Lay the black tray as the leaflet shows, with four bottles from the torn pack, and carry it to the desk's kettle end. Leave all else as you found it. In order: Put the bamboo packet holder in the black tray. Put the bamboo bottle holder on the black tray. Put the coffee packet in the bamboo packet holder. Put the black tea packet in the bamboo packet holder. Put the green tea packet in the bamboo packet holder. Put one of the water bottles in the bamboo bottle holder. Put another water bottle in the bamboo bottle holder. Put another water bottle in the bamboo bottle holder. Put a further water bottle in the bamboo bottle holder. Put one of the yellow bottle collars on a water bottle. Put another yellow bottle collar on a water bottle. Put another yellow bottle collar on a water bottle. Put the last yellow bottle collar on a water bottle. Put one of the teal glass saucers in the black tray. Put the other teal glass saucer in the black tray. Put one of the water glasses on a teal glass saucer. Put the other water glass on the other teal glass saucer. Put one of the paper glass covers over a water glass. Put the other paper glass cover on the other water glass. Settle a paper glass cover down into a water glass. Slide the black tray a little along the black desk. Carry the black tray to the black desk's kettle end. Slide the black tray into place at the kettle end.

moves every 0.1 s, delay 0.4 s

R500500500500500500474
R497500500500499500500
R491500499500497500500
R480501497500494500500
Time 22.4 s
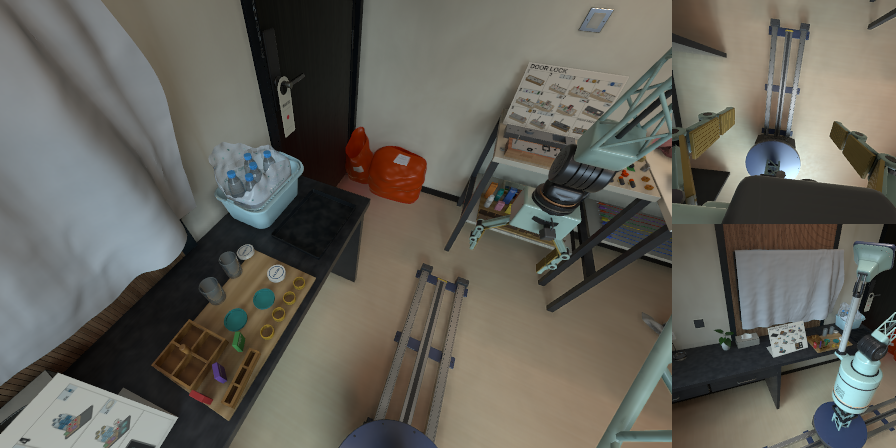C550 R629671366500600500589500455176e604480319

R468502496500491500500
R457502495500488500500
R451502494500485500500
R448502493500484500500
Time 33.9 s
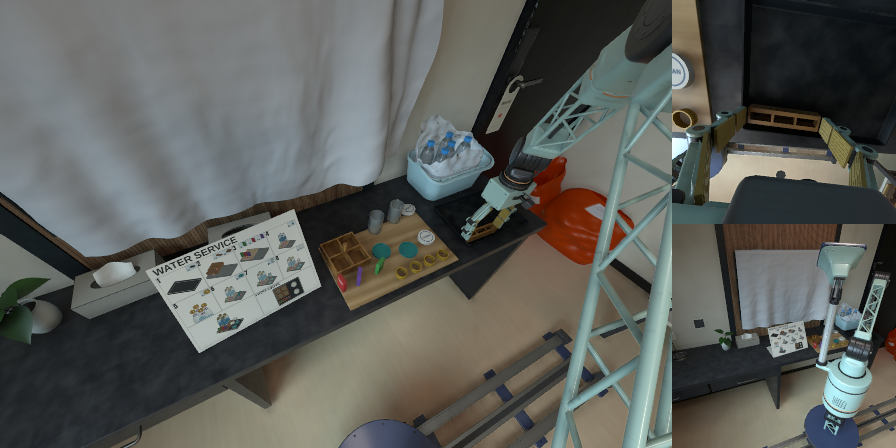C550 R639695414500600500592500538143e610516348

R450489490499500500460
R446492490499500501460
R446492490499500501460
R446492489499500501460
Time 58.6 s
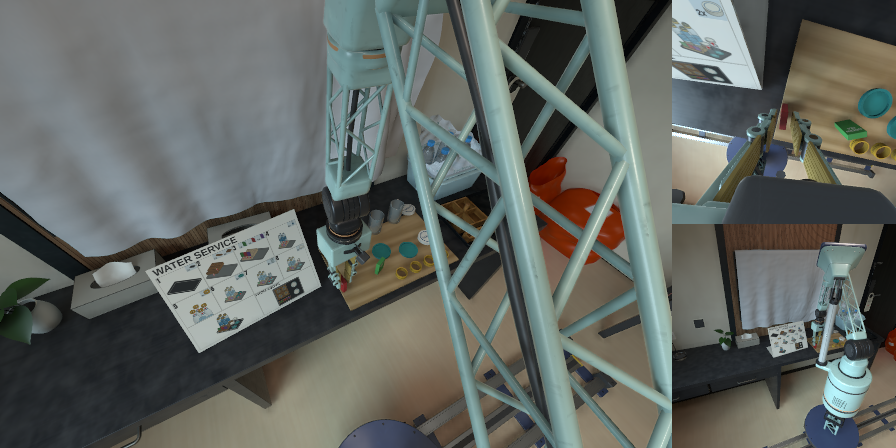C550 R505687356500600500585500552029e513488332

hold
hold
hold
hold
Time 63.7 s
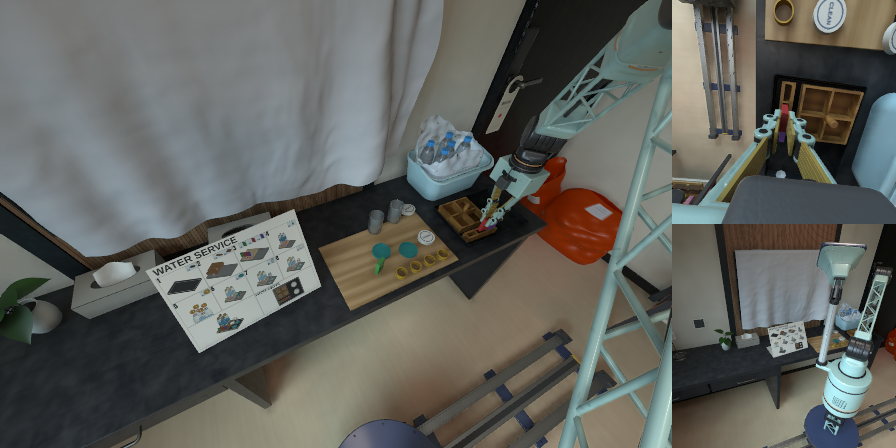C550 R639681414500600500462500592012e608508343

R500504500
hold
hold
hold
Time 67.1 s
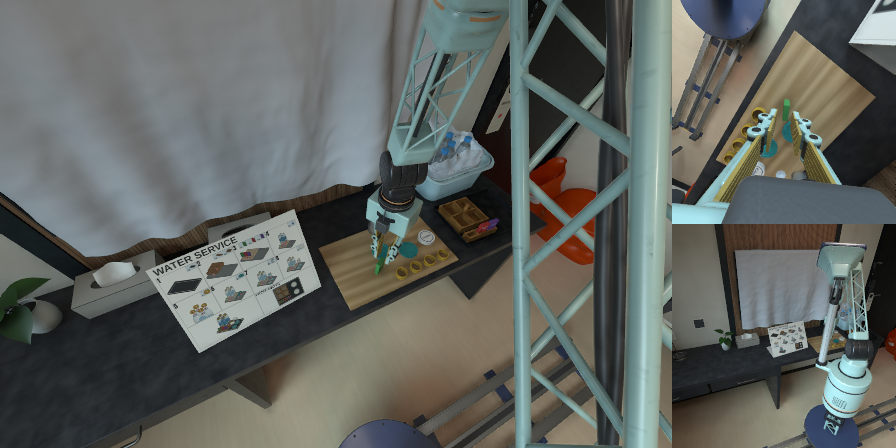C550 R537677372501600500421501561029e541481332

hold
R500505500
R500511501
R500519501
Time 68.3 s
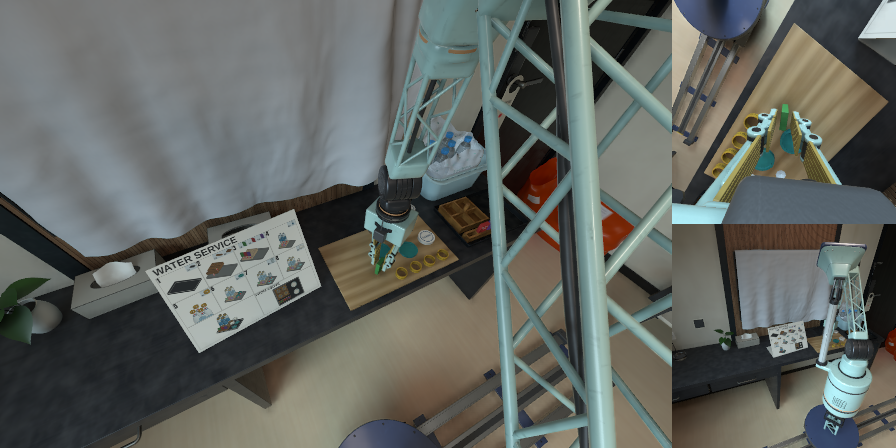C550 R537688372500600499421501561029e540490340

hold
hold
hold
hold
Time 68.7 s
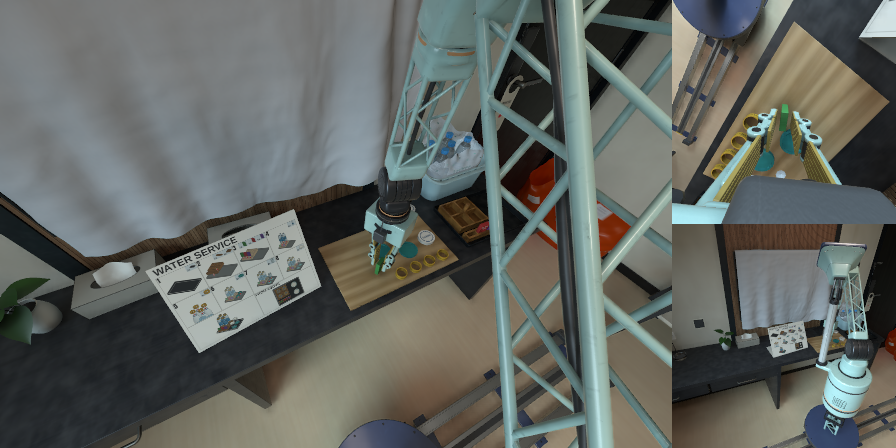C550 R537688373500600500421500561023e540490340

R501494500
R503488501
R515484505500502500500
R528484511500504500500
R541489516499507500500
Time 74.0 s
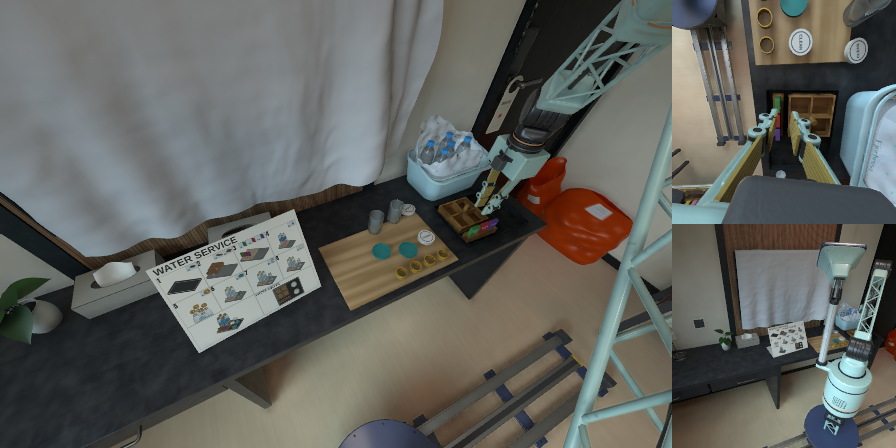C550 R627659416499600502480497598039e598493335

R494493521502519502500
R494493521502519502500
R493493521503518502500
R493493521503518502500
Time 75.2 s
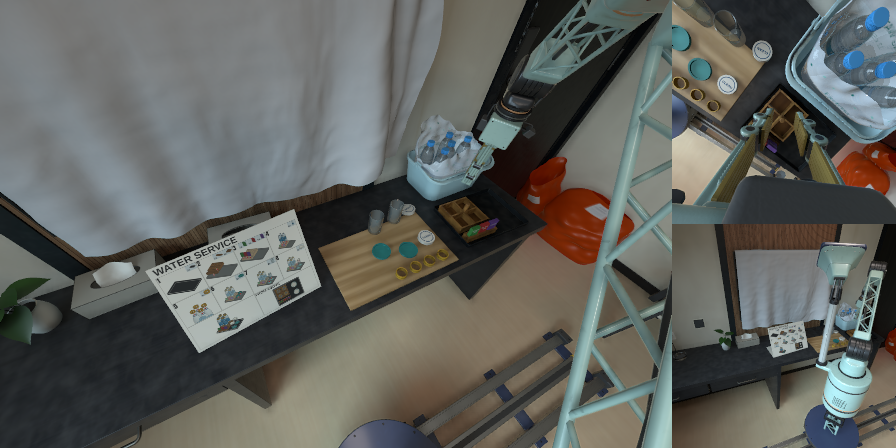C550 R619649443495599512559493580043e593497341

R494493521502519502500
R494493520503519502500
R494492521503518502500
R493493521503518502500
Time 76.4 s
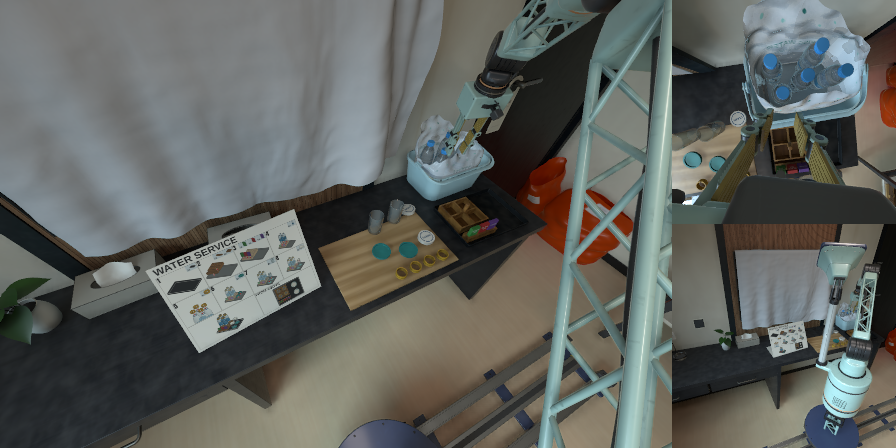C550 R611639469501598521600497509043e585504349

R496502511501510501500
R499508506501505500500
R500508502
hold
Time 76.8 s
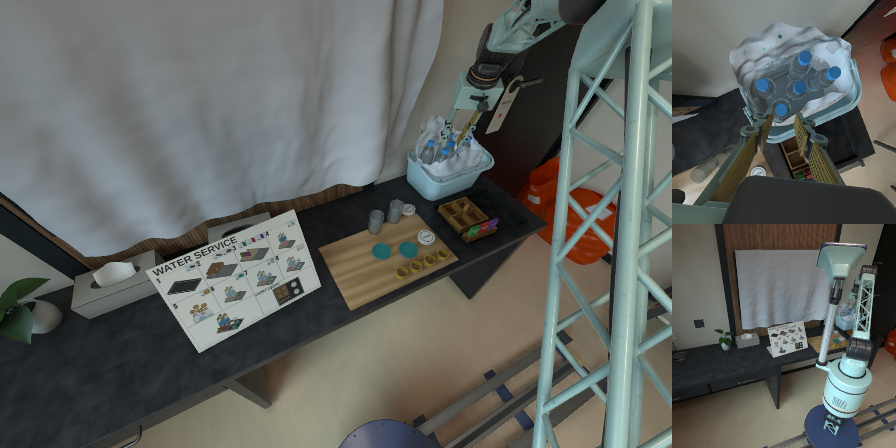C550 R608636477504597523599500484043e582508352

R500500500501500500500
hold
hold
R500504500
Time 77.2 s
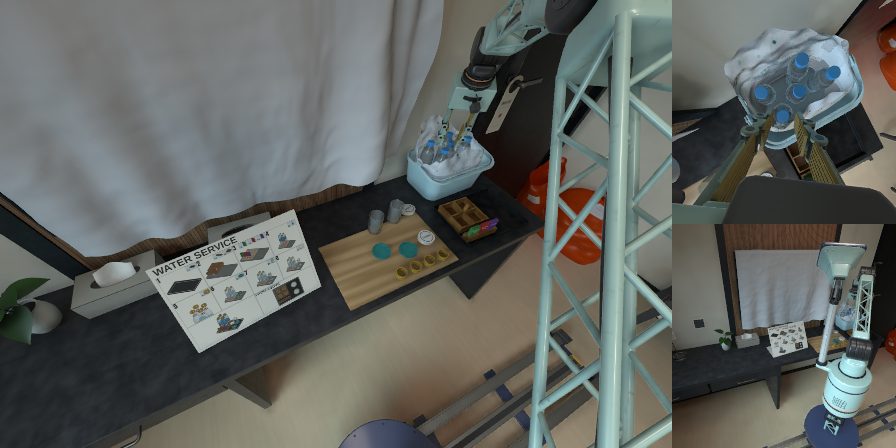C550 R608639479505597523598500479043e581510353

R500510501
R500518502
R499522502
R499520502
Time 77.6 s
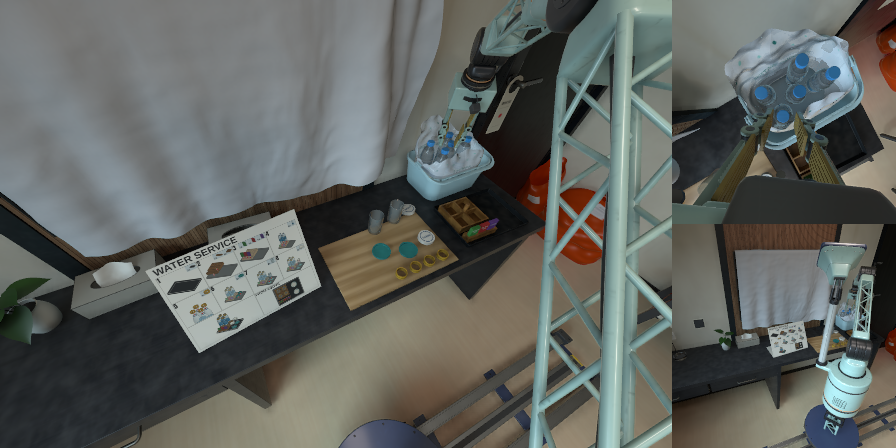C550 R608639479505597524598500479043e581509353

R500513501
R500505500
hold
hold
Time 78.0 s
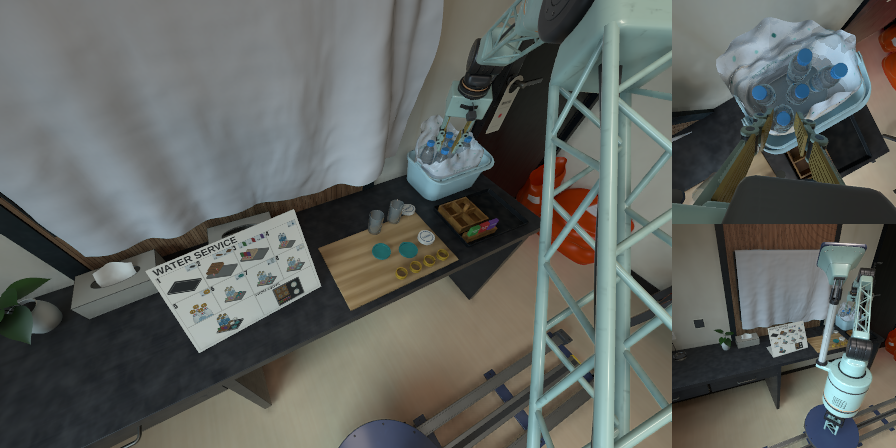C550 R608648479505597523598500479043e581514356

R500500500500500500481
hold
hold
hold
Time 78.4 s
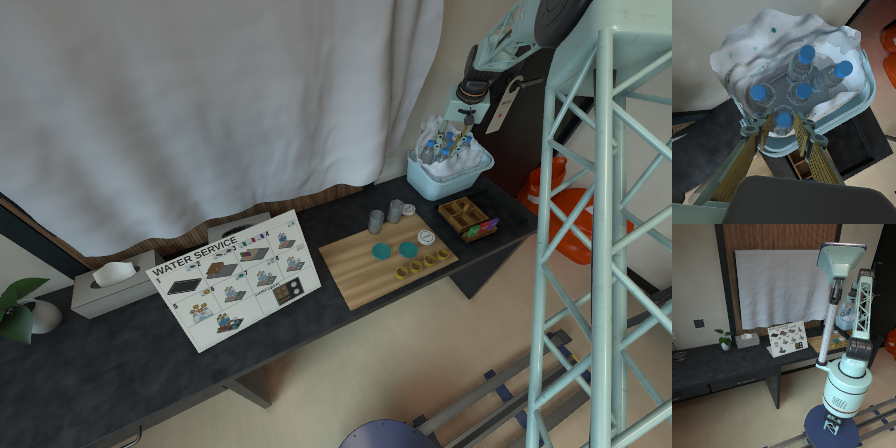C550 R608649479505597524598500479043e581514356

hold
hold
R501500500500500500495
hold
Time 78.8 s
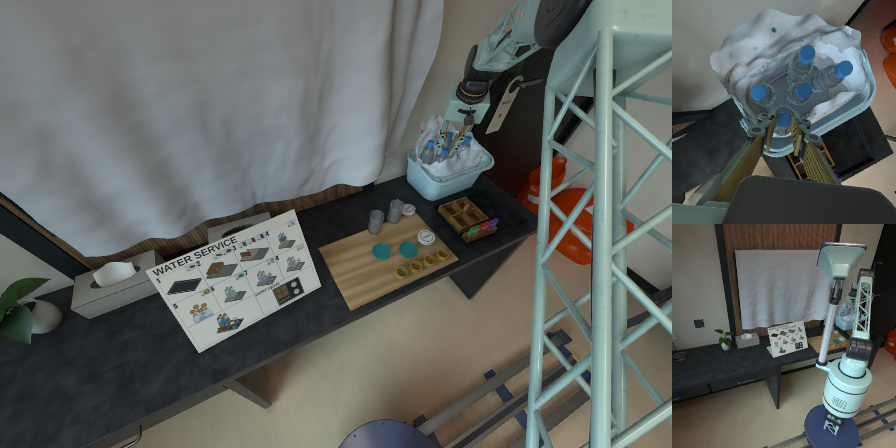C550 R607649479505597524598500479028e581514356

hold
hold
hold
hold
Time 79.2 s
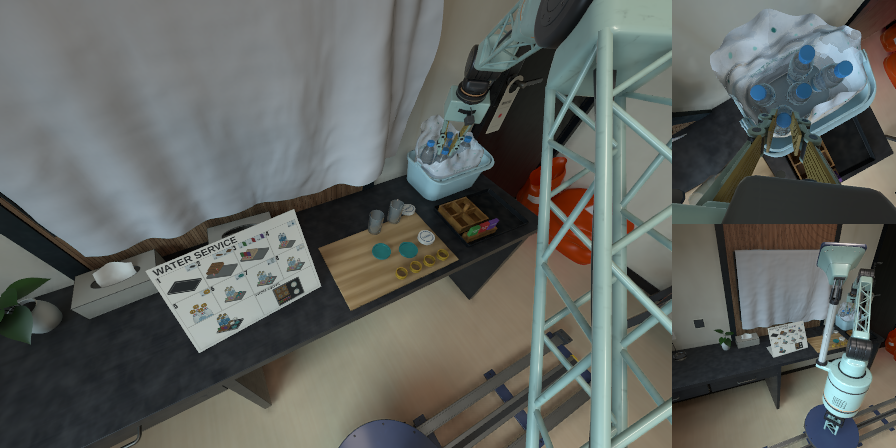C550 R608649479505597524598500479028e582514356

R500494500
R500486500
R499471500
R500459500
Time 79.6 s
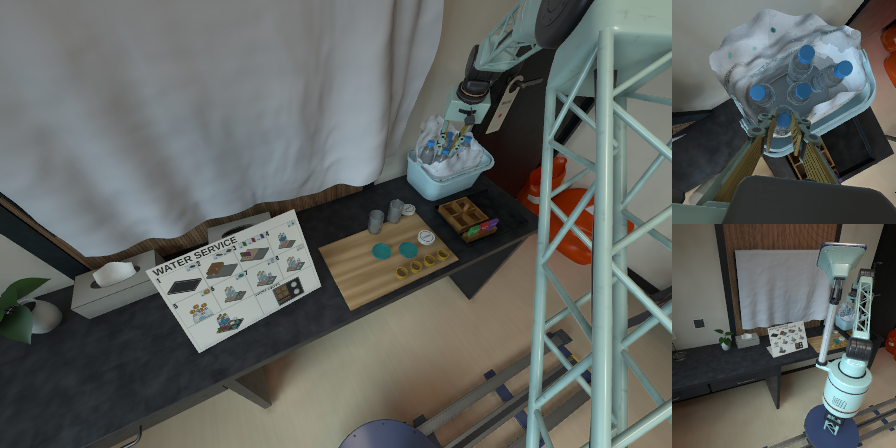C550 R608649479505597524598500479028e582514356

R500448500
R500446500
R500443500
R500444501
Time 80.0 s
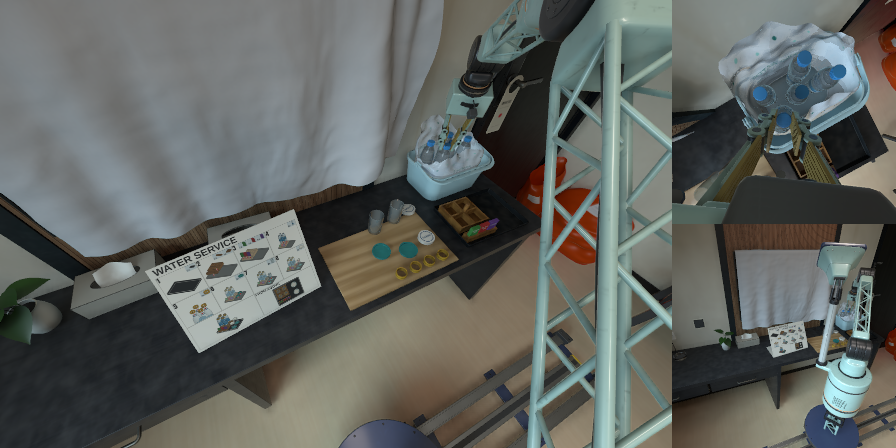C550 R608639479505597523598500479028e581510354

R501445500
R502446498
R506448492
R511451484
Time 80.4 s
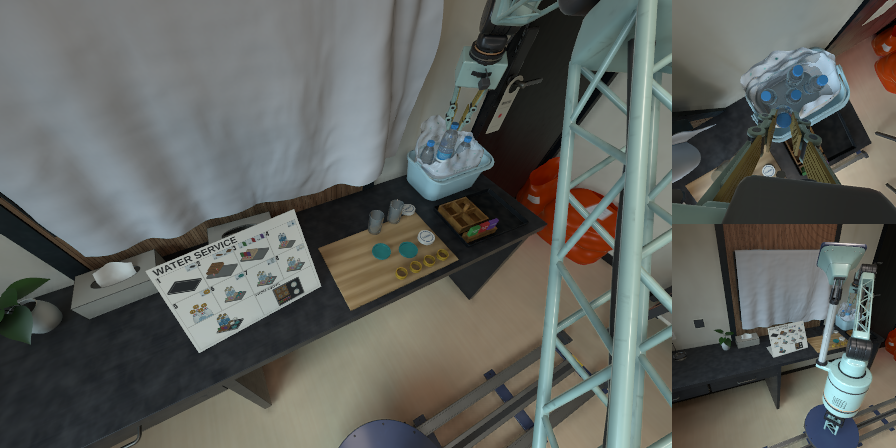C550 R608616479505597523598500479028e580503348

R519465471
R525480462
R529496457
R529506456
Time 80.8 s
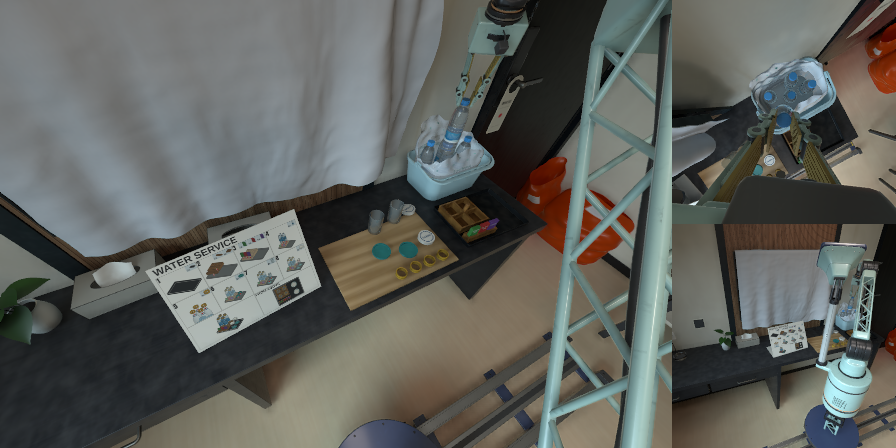C550 R610594476505597523598500479028e580495342

R528519459
R525528462
R523534465
R521536468
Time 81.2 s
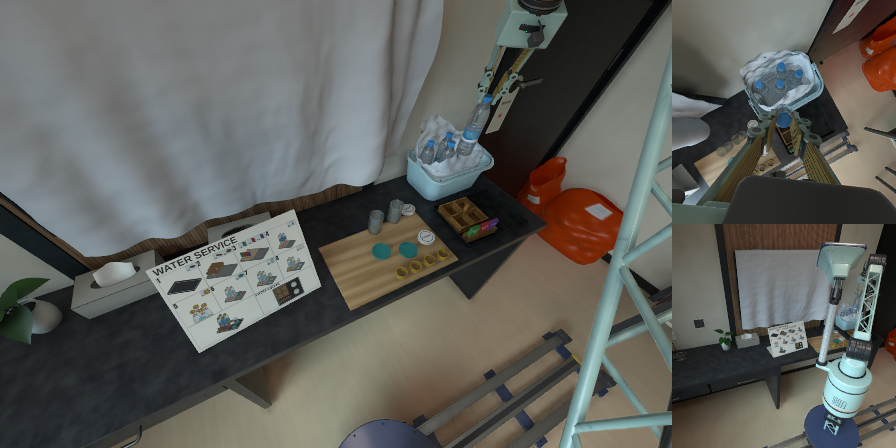C550 R621591459505596526598501479028e585481328

R520537469
R519539470
R517543473
R513545479
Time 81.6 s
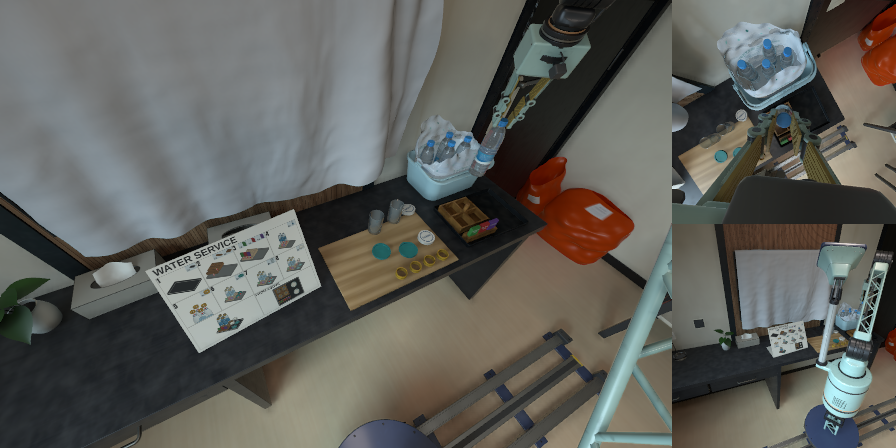C550 R632605444505597525598500479028e590477321

R508545487
R504540493
R501530497
R500518499
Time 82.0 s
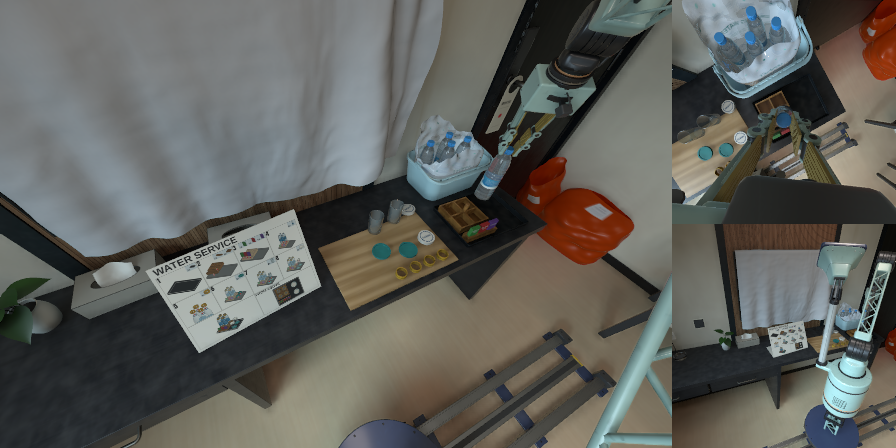C550 R639624433505597525598501479028e596479321

R499506499
R500502500
hold
hold
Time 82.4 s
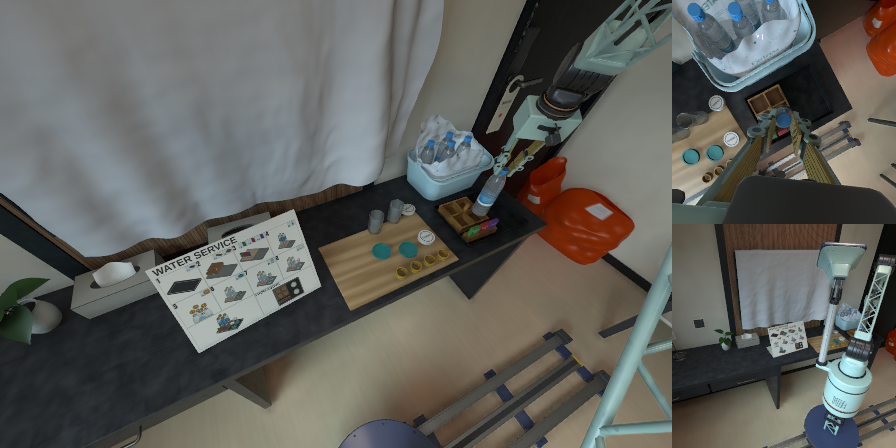C550 R640638432505597524598500479028e598484326

hold
R499499500501500500500
R499501500502500500500
R499506500502500500500
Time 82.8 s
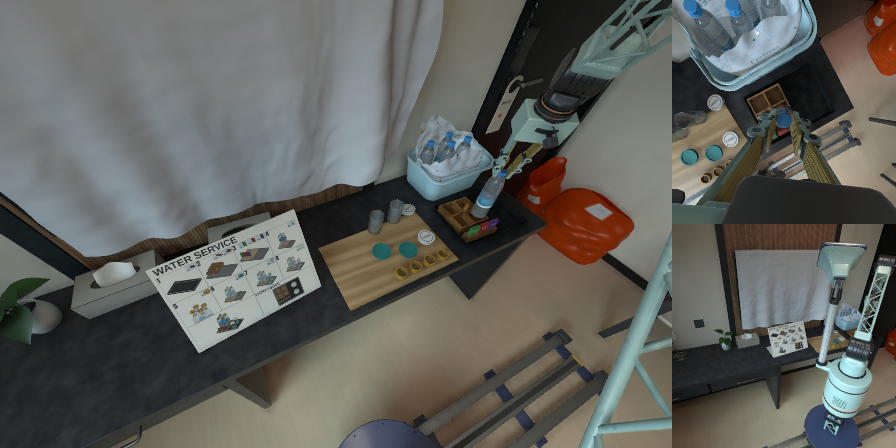C550 R640639432505597523598500479028e599484326

R500510500501500500500
R500516500
R500518499
R500515500
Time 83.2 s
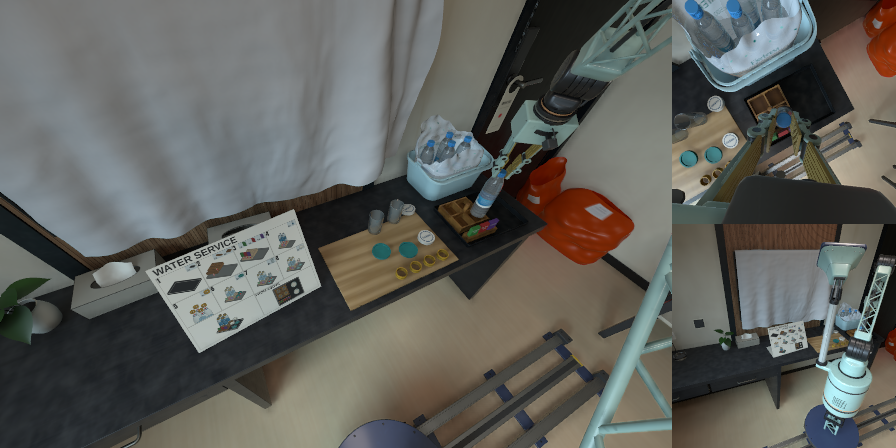C550 R640640432505596526598500479028e599484326

R500510500500500500512
R499504500
hold
hold
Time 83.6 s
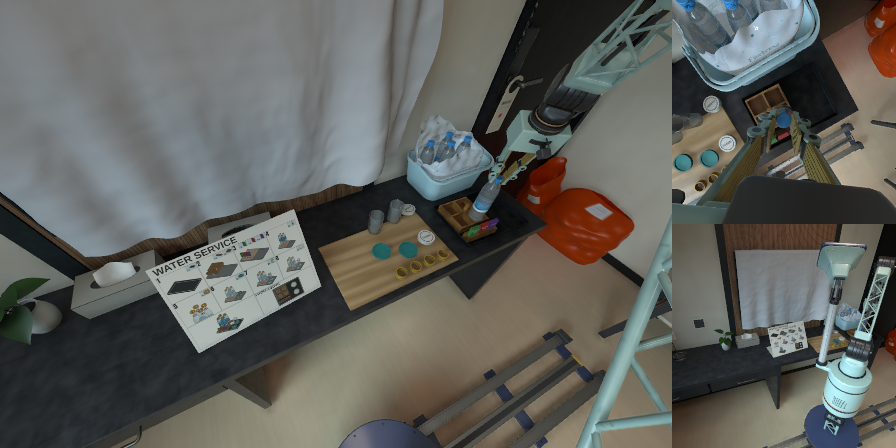C550 R640647432505596526598500479028e600487329

hold
hold
hold
hold
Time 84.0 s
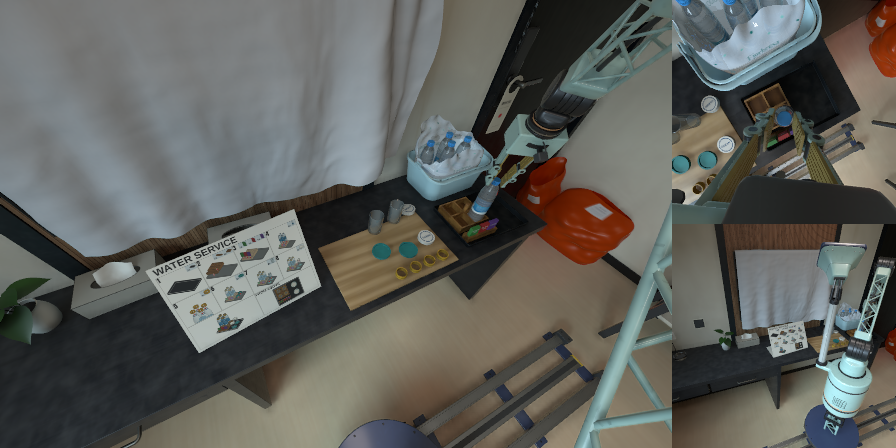C550 R640648432505596526598500479040e600488329

R501494500
R500487501
R497478509
R492475520500500500503
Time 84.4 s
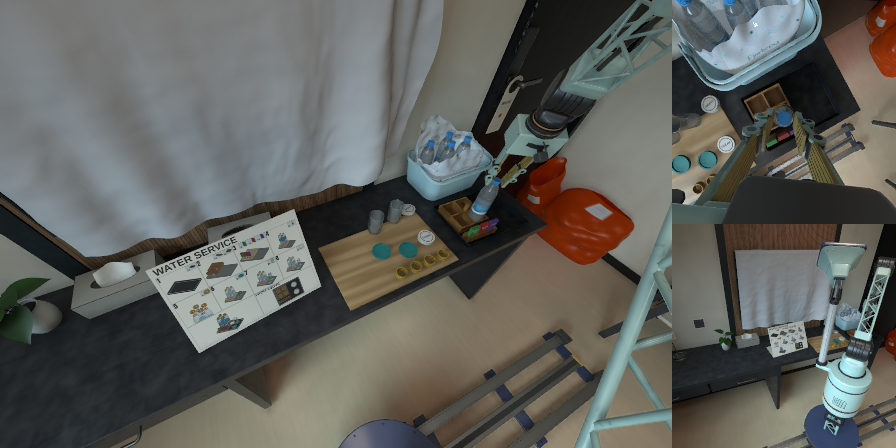C550 R640648432505596526598500479040e600488329

R488482535
R484493546499501500500
R482502552
R482502553
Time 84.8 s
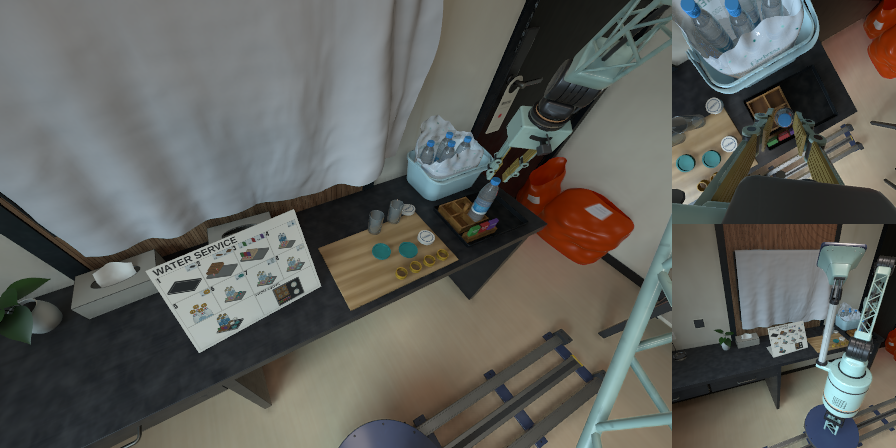C550 R638640436505596526598501479040e598486328

R482500552501501499500
R482502552
R481502552
R482501551502500500500
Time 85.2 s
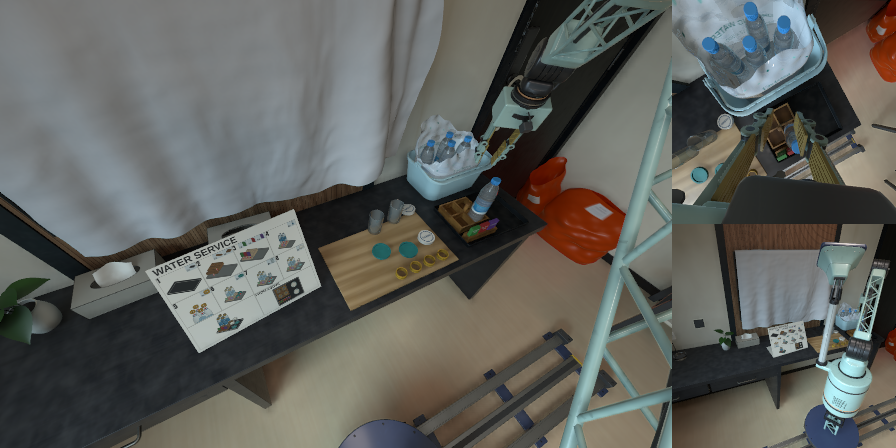C550 R631638456505597524598500478043e594496340

R483502548
R485502543502501500500
R490501532
R493501520502500500500
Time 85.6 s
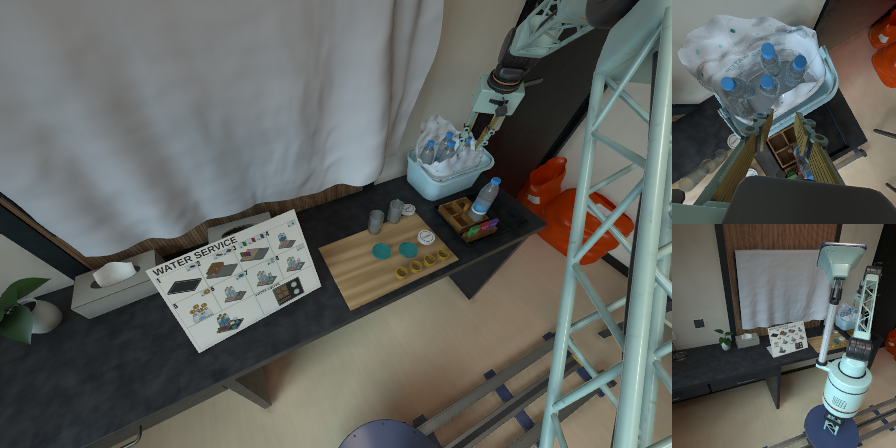C550 R623638477506597523597500477044e589512353

R498501509
R500502503
hold
hold
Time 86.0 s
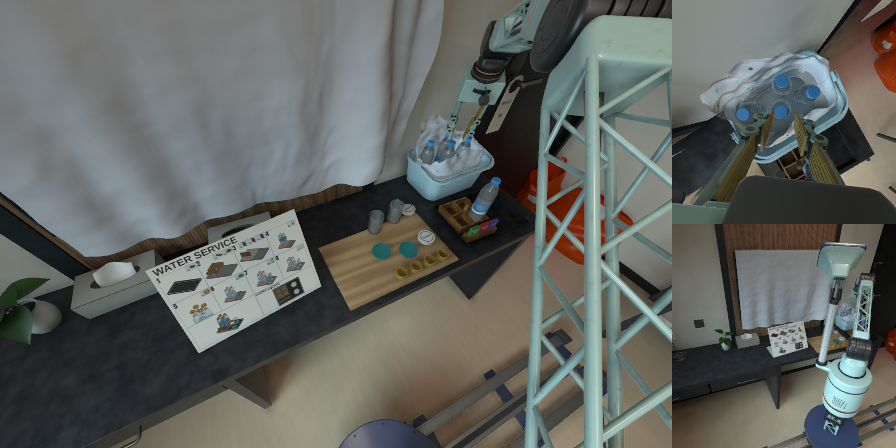C550 R618638491506597522597500476044e587525361

hold
hold
hold
hold
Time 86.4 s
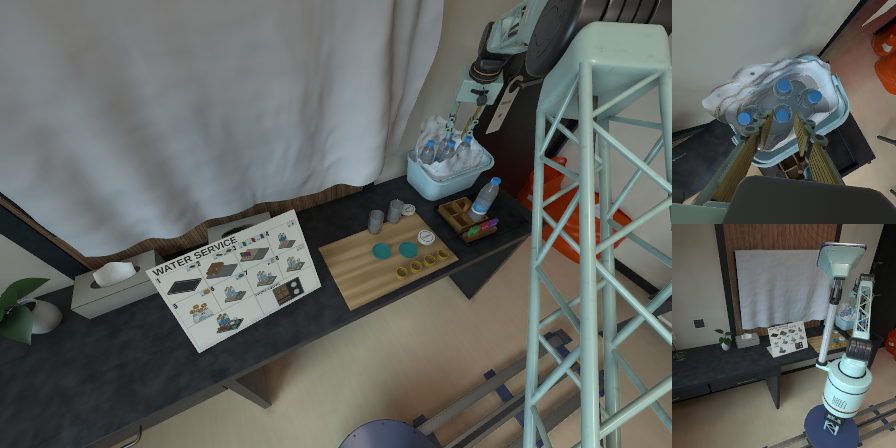C550 R618639491506597523597500477044e587525361

R500504501
R499510501
R499518502
R499522502
R499519502
R499513501
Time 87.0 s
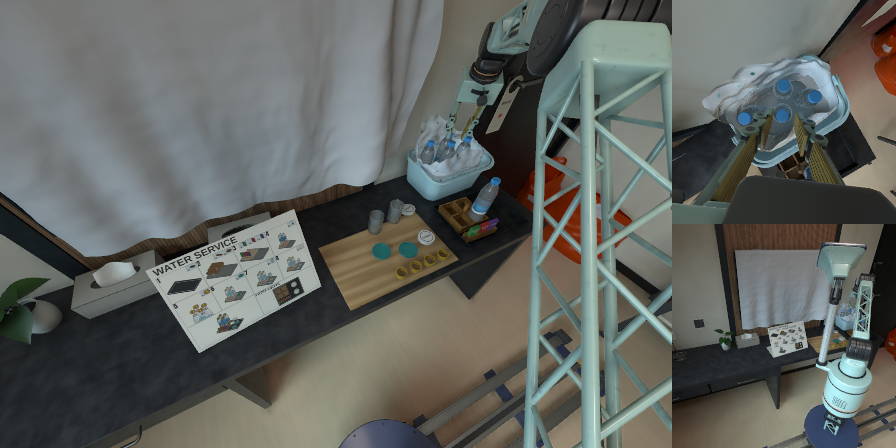C550 R618640492506597524597500477043e587526362

R500506500
hold
hold
R500499500500500500481
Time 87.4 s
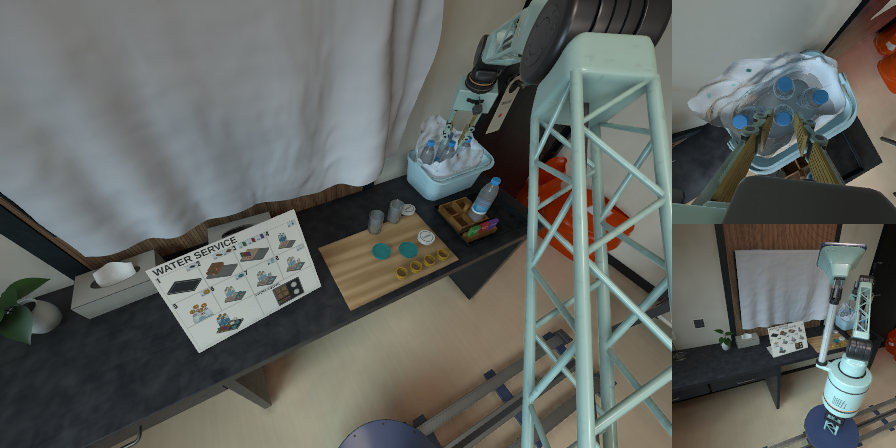C550 R618648492505597523597500477043e587529363

hold
hold
hold
hold
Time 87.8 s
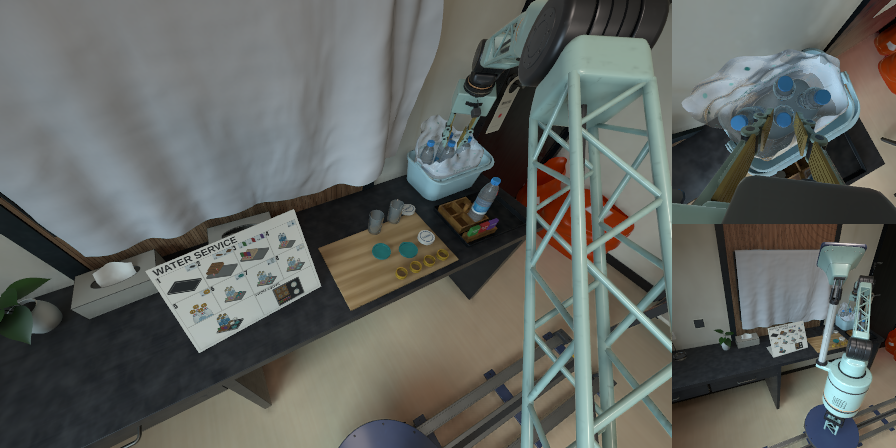C550 R618649492506597524597500477043e587529363

hold
R500500500500500500496
hold
hold
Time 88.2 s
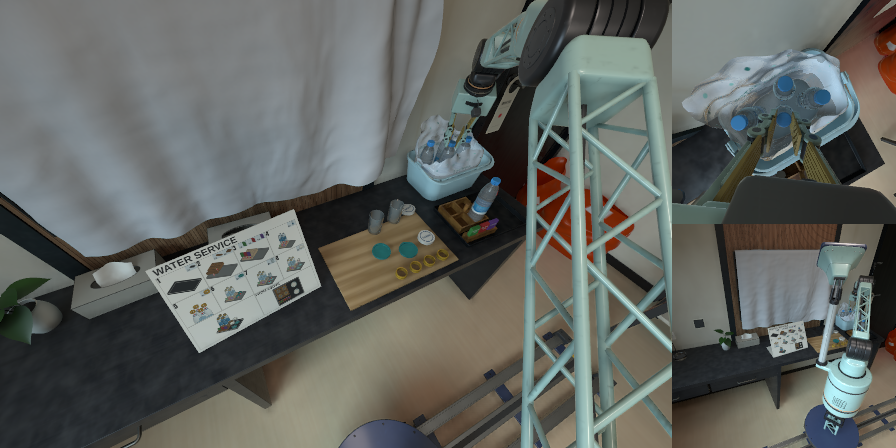C550 R618649492506597524597500477028e587529363

R500493500
R500485500
R500469500
R500455500
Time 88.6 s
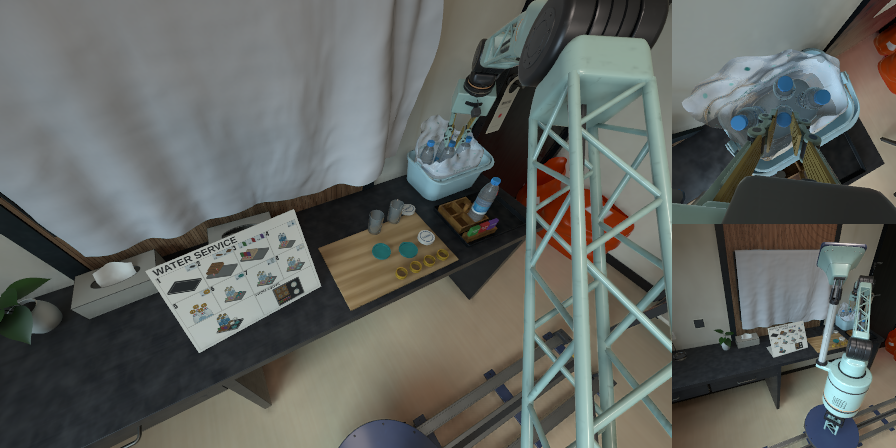C550 R618649492506597524597500477027e587529363

R500445499
R500442500
R500442500
R500442501
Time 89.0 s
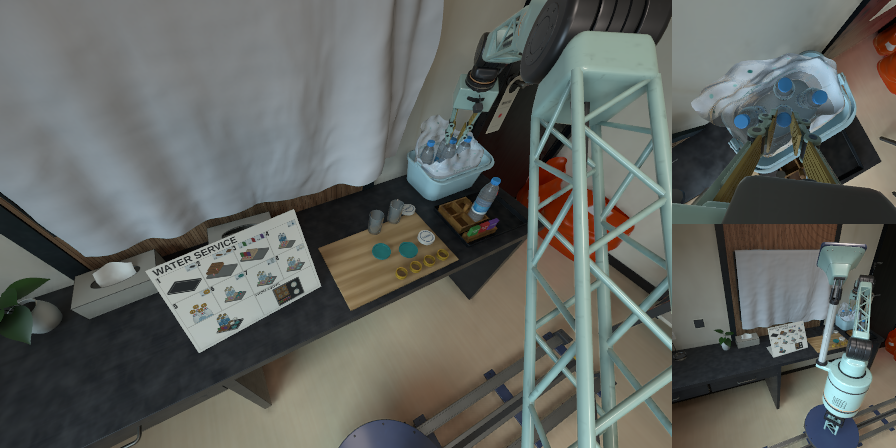C550 R618641492506597523597500477027e587525361

R500441501
R500444499
R498444493
R496447485
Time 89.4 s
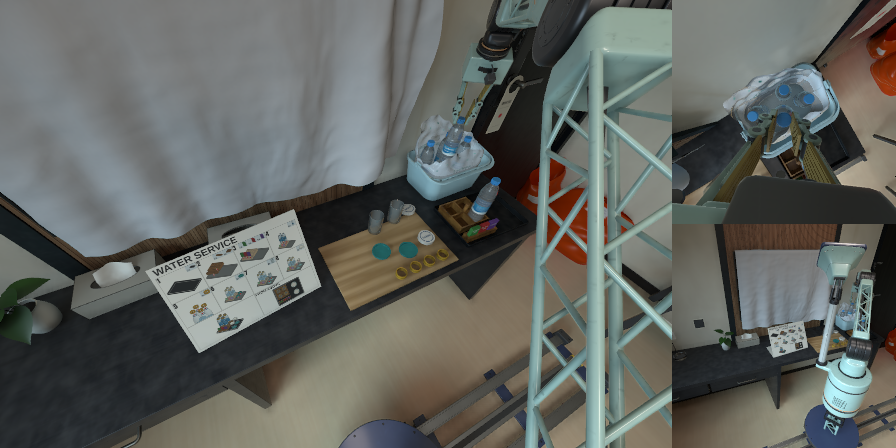C550 R618617492506597523597500477027e586519358

R493459474
R491473466
R489485458
R488495453
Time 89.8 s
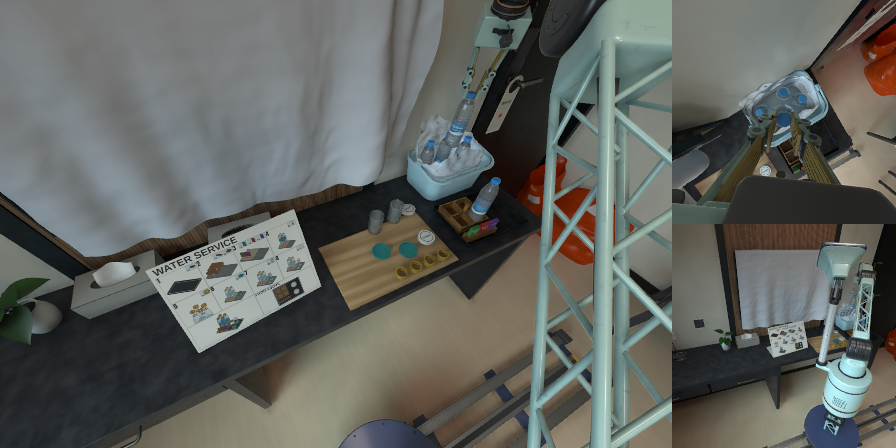C550 R617593490506597523597500477027e585513354

R489506450
R493516449
R499522450
R507529454
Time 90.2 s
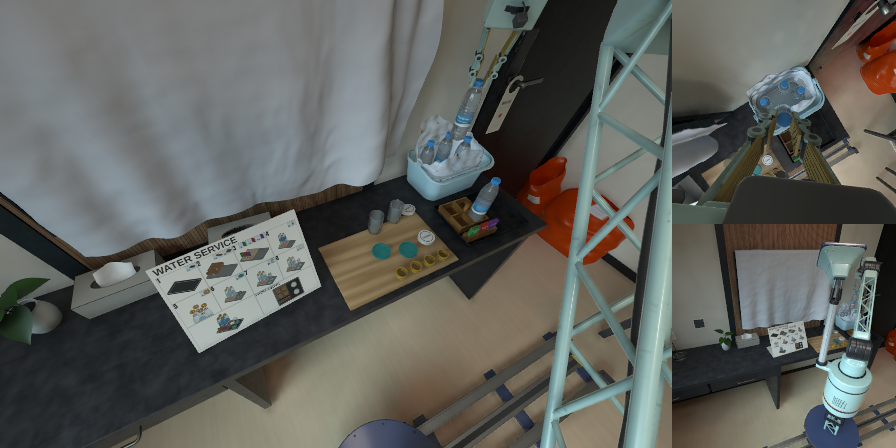C550 R614584475506596526597500477027e580489337

R512533458
R516537461
R518537462
R518538462
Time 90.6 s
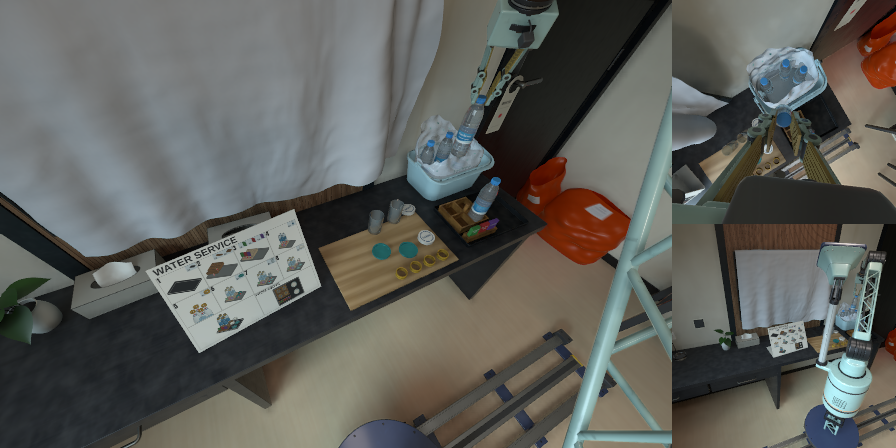C550 R612592455506596526597500477027e579475322

R517539465
R514542469
R511546476
R507547485
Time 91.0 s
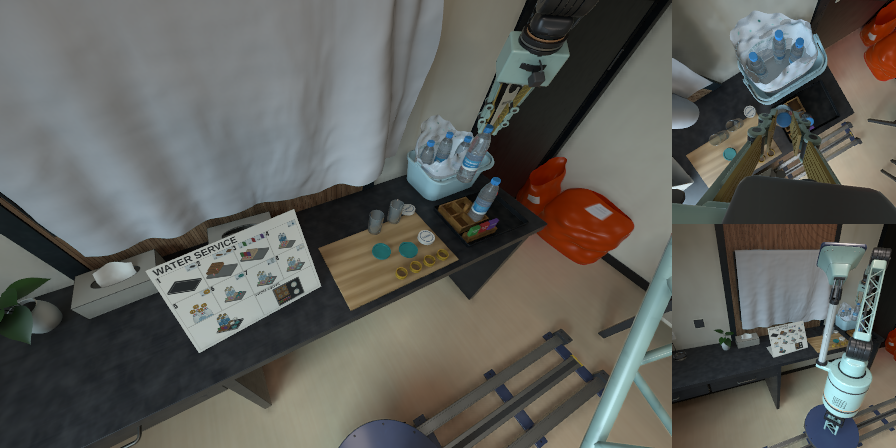C550 R619608438506597525597500477027e583472316

R503540492
R500528497
R500515499
R500506500
